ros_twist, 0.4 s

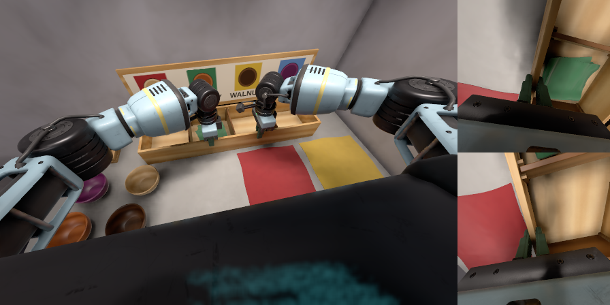R 534 -220 76, 0 -1 -100, 100 1 0, 10. L 532 -22 79, 1 0 -100, 100 0 1, 10. Base. Head -12 55. Camera 146 -15 551, 56 -11 -82, -20 -98 0

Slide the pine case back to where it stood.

right_twist: {linear: {x: 0.014, y: 0.042, z: 0.000}, angular: {x: 0.01, y: 0.00, z: -0.01}}
right_gripper: {position: 0.000}
left_twist: {linear: {x: 0.018, y: 0.044, z: 0.000}, angular: {x: 0.00, y: 0.00, z: 0.00}}
left_gripper: {position: 0.000}
cmd_vel: {linear: {x: 0.000, y: 0.000}, angular: {z: 0.000}}
head: {pan: 0.00, tilt: 0.00}
